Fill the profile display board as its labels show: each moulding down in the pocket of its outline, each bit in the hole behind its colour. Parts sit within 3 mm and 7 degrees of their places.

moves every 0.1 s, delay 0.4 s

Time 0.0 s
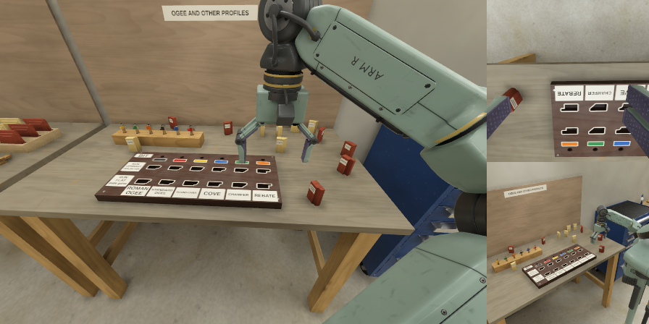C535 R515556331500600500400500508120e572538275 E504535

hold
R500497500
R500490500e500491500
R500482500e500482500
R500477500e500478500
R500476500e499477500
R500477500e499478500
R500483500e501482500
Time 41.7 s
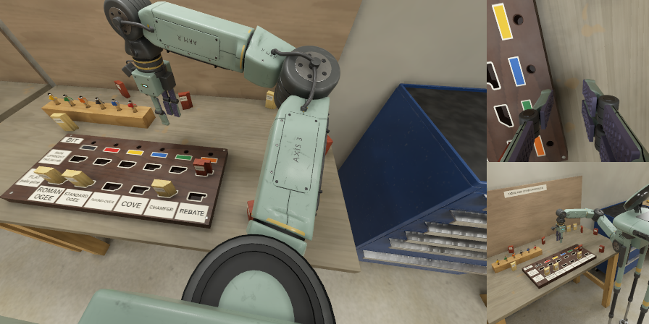C551 R445587366495600504531497595034e528543327 E509552

R556500534501504499500
R556500533502505499500
R557500533502505500500
R556500533501504500500
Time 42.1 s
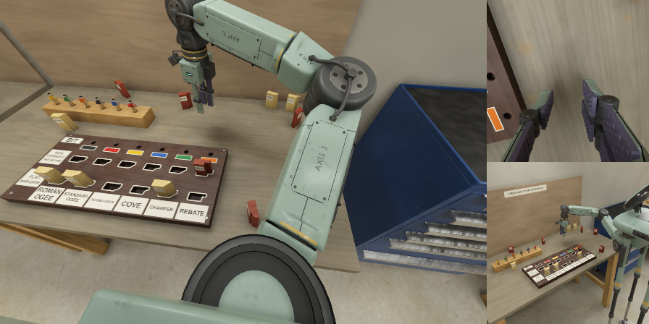C551 R469587380496600505538497593034e541546323 E509552

R557501534501504499500
R554502533501504499500
R554504533501503500500
R546508528501502500500
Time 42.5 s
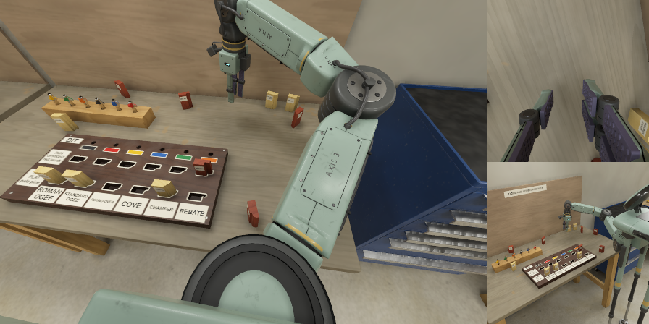C551 R494587395496600507544496590034e548548319 E509552

R533512520
R519511513
R506505506
R500501502501500499500
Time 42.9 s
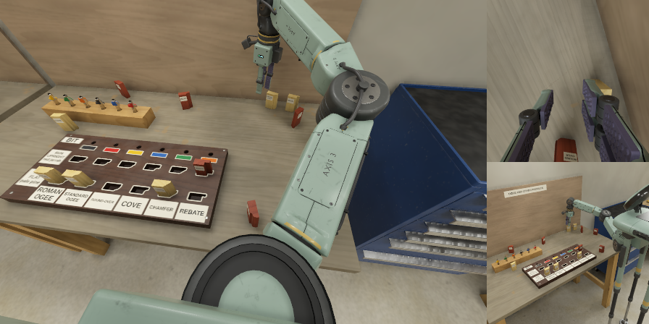C551 R520588410496600507549496587034e546550321 E509552

R499499500
hold
R500504501
R500513502501500499500
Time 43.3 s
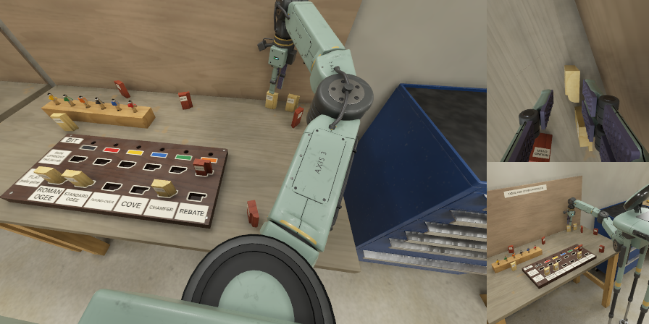C551 R530592415496600507550496587034e543552324 E509552

R500520503
R500523503
R499520502
R499514501
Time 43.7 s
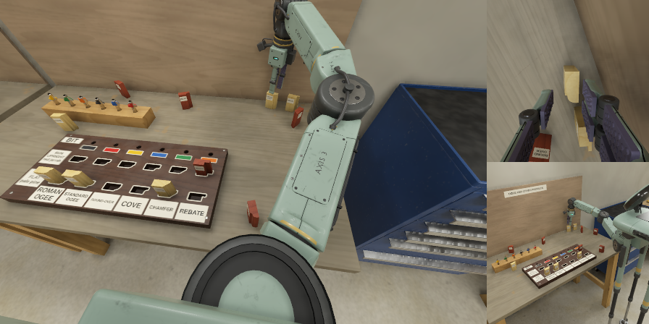C551 R529592415496600508550495587034e544553324 E509552

R500509500500500500466
R500505500
hold
hold
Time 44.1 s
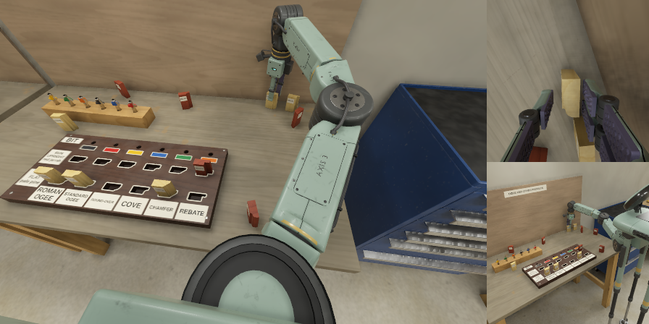C551 R529601416497600509550494587034e546557324 E509552

hold
hold
hold
hold
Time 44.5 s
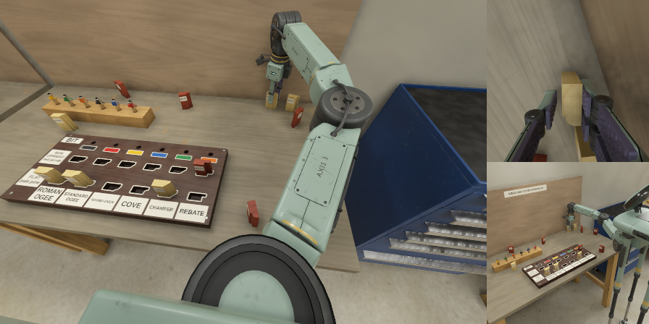C551 R529604417497600509550494587022e547558323 E509552

R499487499
R496473497
R488463490500499500500
R479460482499498500500
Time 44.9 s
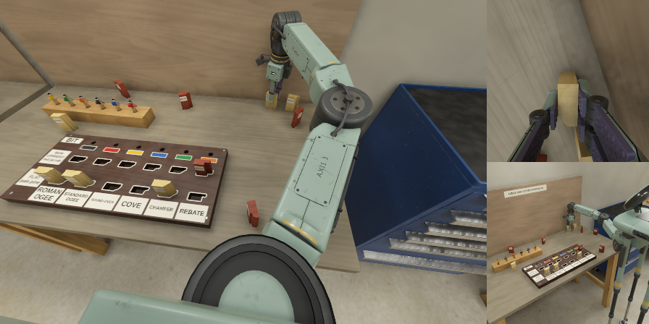C551 R529604417497600509550494587018e547558323 E509552

R469464474499497500500
R461472467499496501500
R456482462499496501500e511492490
R454490461498495501500
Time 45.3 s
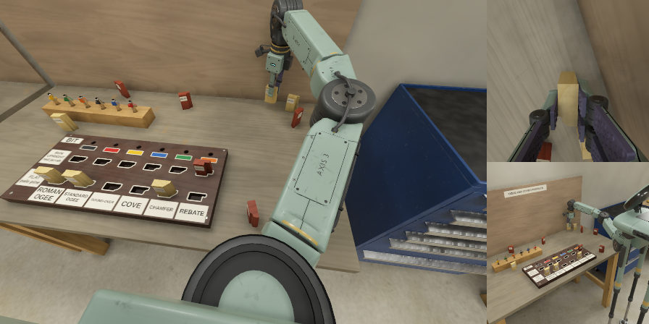C551 R527594415497600509549494587018e546553323 E509552

R451495459498495501500
R452498460498496500500
R450500458498495500500
R451501459498495501500
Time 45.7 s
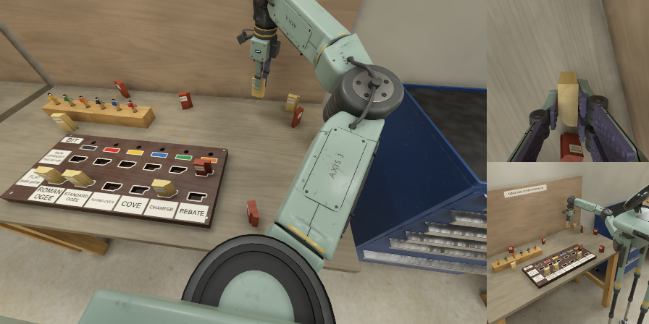C551 R511581401497600509545494589018e549546318 E509552

R451501459498495501500
R452500460499495501500
R451500459499495501500
R450500458499495501500
